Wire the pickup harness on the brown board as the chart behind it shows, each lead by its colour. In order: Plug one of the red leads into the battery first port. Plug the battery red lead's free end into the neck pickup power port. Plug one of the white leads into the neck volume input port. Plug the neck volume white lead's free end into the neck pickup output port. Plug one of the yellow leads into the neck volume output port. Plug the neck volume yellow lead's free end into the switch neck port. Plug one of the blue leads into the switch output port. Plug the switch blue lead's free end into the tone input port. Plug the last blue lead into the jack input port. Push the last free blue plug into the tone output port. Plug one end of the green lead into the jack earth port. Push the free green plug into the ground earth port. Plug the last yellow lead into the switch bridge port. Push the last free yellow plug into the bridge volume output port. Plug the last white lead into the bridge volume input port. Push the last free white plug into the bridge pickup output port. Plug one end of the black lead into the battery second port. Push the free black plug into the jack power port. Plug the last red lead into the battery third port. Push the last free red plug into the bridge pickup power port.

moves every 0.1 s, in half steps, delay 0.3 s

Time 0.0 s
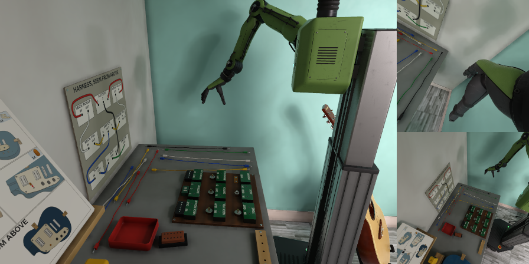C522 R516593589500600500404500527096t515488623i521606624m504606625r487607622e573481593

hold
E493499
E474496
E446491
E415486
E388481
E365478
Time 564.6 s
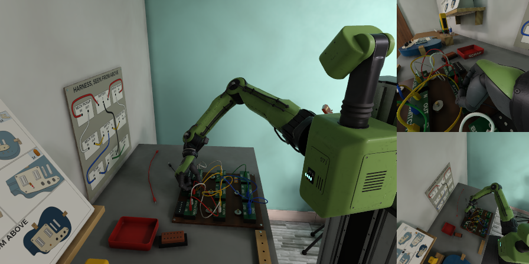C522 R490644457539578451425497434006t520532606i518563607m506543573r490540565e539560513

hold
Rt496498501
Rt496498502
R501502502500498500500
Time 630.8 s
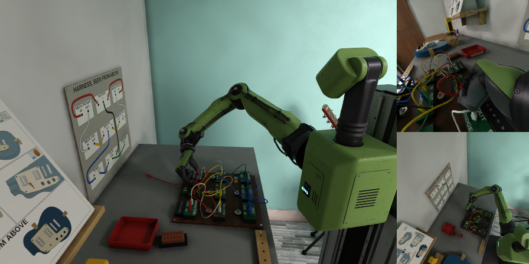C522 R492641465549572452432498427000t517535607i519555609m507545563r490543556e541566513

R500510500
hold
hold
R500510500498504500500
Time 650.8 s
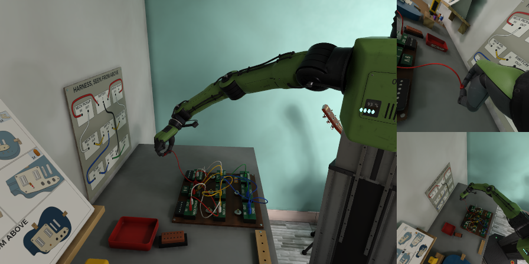C522 R457628497484597483435477428000t516535606i519554608m506545563r490543556e531550493

R543492498481510472500
R543494498481510472500
R541496496481512472500
R542500493481512472500
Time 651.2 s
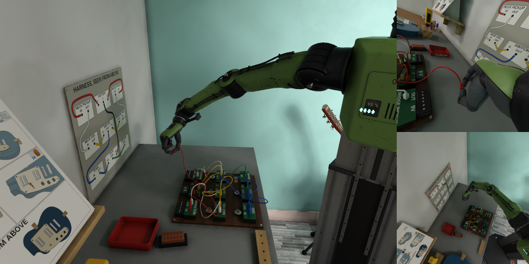C522 R468625497506594467424483437000t517535606i520554608m506545562r490543556e532549494

R542502490482512473500
R542506490482512473500
R545510491481512474500
R548514488479512476500
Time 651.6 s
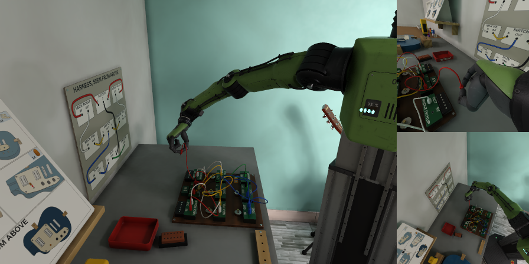C522 R477625495520587455417490445000t517535606i520554608m506545562r490543556e534549495

R551522483479508484500
R550528478479506491500
R534534478
R518536482498502501500
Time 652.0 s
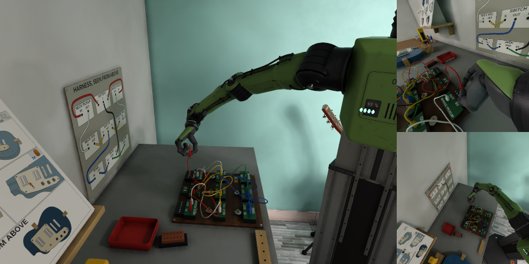C522 R487627492530574440411499454000t517535606i520554608m506545562r490543556e537552496

R511530488503502503500
R505520493
R503510497501502502500
hold
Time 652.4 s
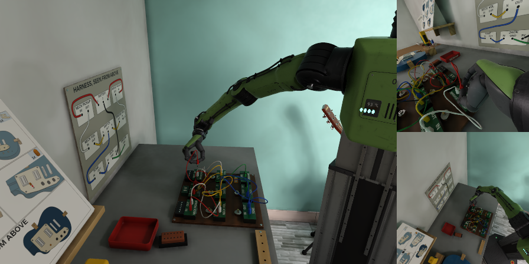C522 R494634488529570434410497457000t517535606i520554608m506545562r490543556e543557497

hold
hold
R500508500502506496500
R500516500500510494500
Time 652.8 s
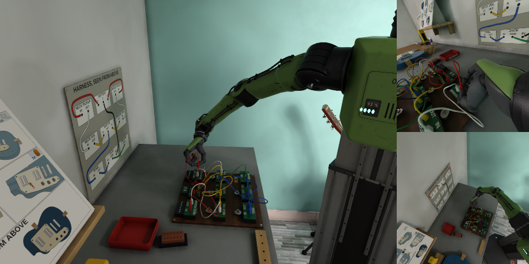C522 R495636487528570435409497458000t517535606i520554608m506545562r490543556e544558497

R500514500500508497500
R500510500502506499500
R500510500500506500500
R500508500500504500500
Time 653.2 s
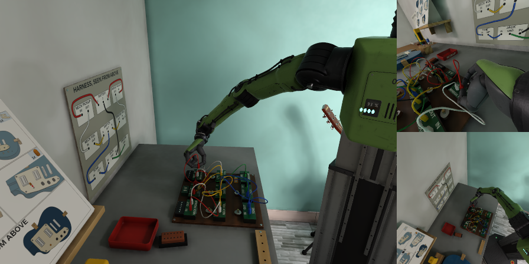C522 R495638487526570434408499462000t517535606i520554608m506545562r490543556e545559497

R500508500500504500500
R500510500500504500500t502512494i501488492
Rt502514493i502486490
Rt502516492i502485489
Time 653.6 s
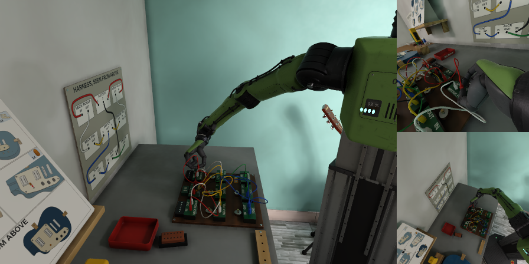C522 R494640487524570433406499465000t517535606i520554608m506545562r490543556e546561497

Rt503518490i503483487
Rt503520488i504481486
R503502497t503521487i504481485
R503504497500500500500
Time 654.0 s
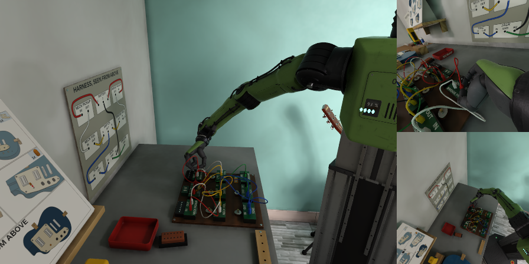C522 R494641488523570433406499467000t517535606i519554608m506545562r490543556e546561497

R502508496500502500500
R502508496
R502506496500502500500
hold
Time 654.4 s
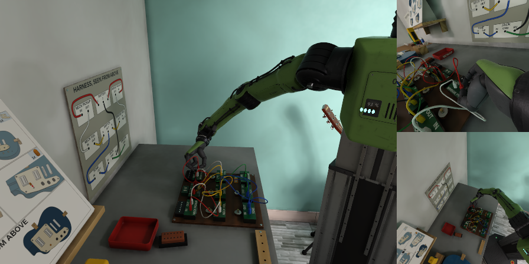C522 R494641488523570433406499467000t517535606i519554608m506545562r490543556e546561497

hold
R502508496500502500500
R502512496500504500500
R502514496500504500500
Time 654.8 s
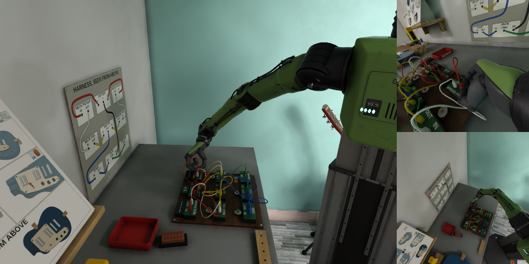C522 R494642487522570432405500468000t517535606i519554608m506545562r490543556e547562497

R502516496500506500500
R502512496
R502512496500504500500
R502514496
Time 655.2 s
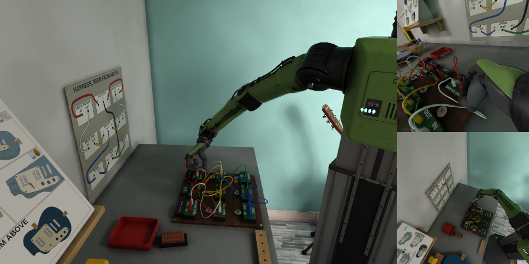C522 R494643487521570432404500471000t517535606i519554608m506545562r490543556e547563497

hold
R502512496
hold
Rt502516491i503485490
R502508499t501506497i501494497
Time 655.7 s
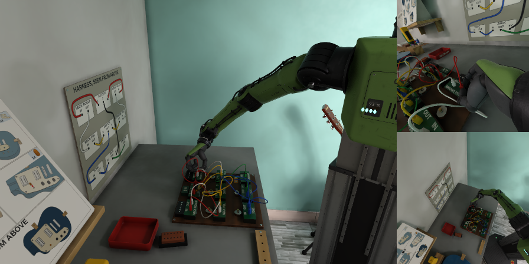C522 R494644488519570432404499472000t518535605i519555608m506545562r490543556e548564496

R500506500t500499500i500501500
Rt499497501i500502500
R500502500500500500500t499499500i500501500
R501494504t499498500i500502500
R499488508t499494501i499509501m500499502r500499502
R496482514499500498500i498510500m500499506r500499505
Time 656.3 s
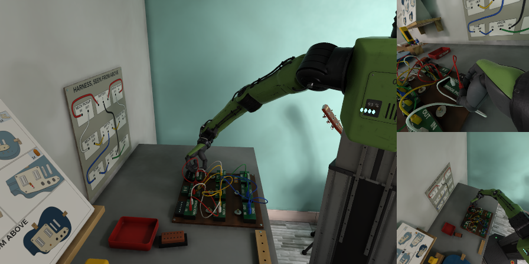C522 R494644488519570431404500473001t518534605i519555607m506545562r490543556e548564496

R493476519t500498501i499507500m500499509r500497506
R488470526500498500500i499502500m500499507r500498506
R485470529501498502500i500499500m500500505r500499505
R489482518m500500503
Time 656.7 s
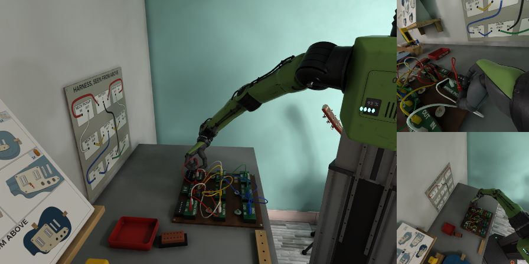C522 R494642490519570431404500473010t517529606i518563608m506544565r490542558e547563496

R497492505r500500502
R502498499500500500500
R502500499m500500501
hold
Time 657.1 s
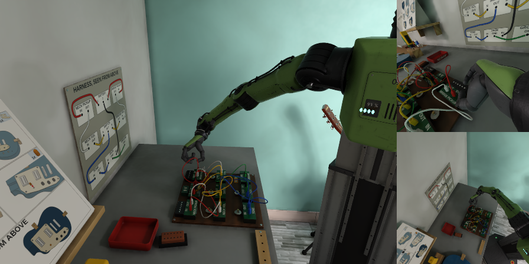C522 R491637495519571432404500472010t518529606i518565608m506543573r490540565e544562496

hold
R488484513503502500500
R474466528507504502500
R462454533508504503500
R458448534508502503500
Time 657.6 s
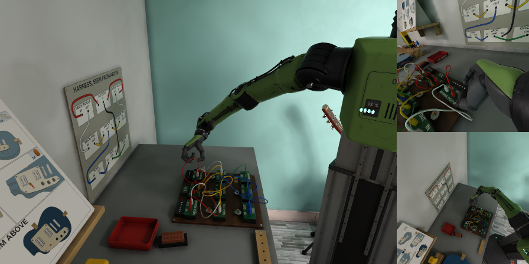C522 R491636495519571432404500472009t518529606i518564608m506543574r490540566e544562496

R458448528508502503500
R461450523508502503500
R469454516507502502500
R475464511506502500500
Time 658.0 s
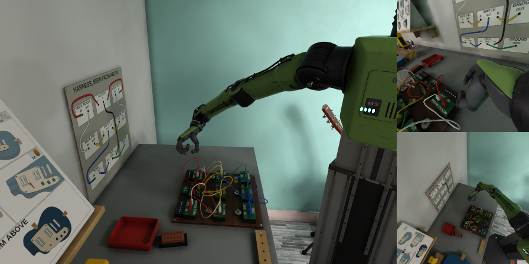C522 R482626503516575436403499474009t518529606i518564608m506543574r490540566e538557495

R487480506
R497494503501500502500
hold
hold
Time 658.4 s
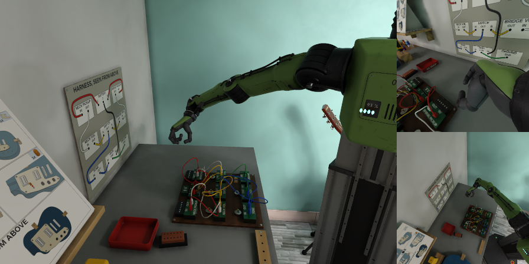C522 R476618506515578439403499475009t518529606i518564608m506543574r490540566e535553494

R487484503509500495500t499496500i499504500
R471466509516498488500t499488502i498512500
R462456511522498486500t498489502i498512500
R458456512525498486500t498491501
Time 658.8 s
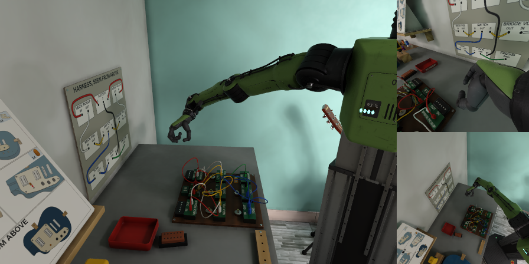C522 R476617507514578440403499475009t518529606i518564608m506543574r490540566e534553494

R457454511529500488500t499496499
R459456511529500488500
R464458513528500489500t501500499
R467460517526500491500
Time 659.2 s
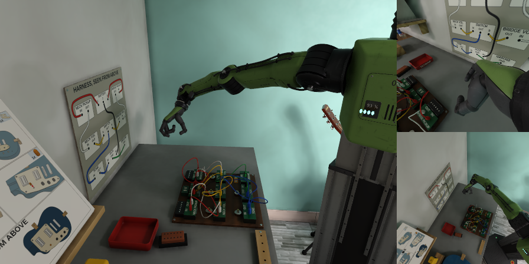C522 R467608510524586455404514475028t515517608i516577608m506543574r490540566e526540493

R473464518522502495500
R480468517517502496500
R492480509
R500492503503500500500
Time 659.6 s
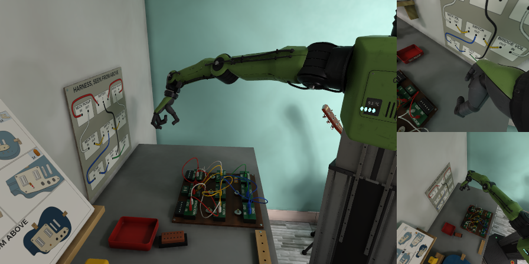C522 R461600513530591472405525479029t516516607i516577608m506543574r490540566e521534489

hold
hold
hold
hold
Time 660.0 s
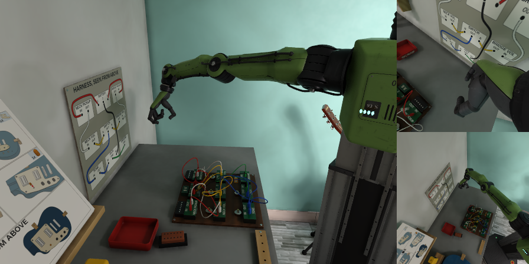C522 R458595516532592479406528482029t516516607i516577608m506543574r490540566e519533487

hold
hold
hold
hold
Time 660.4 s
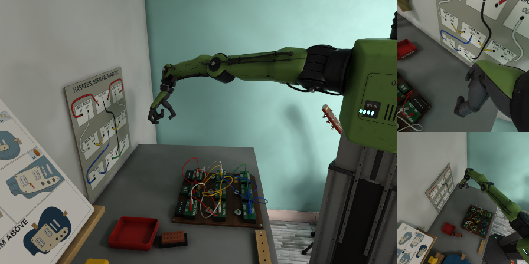C522 R458595516532593479406528482029t516516607i516577608m506543574r490540566e519533487

hold
hold
hold
hold
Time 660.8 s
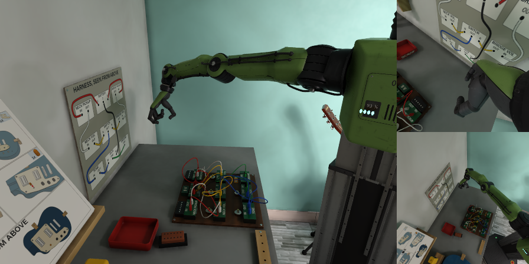C522 R458595516532593479406528482029t516516607i516577608m506543574r490540566e519533487

hold
hold
hold
hold
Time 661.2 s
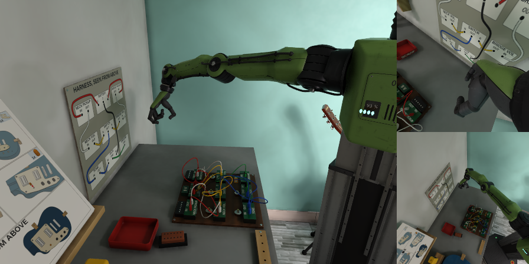C522 R458595516532593479406528482029t516516607i516577608m506543574r490540566e519533487

done
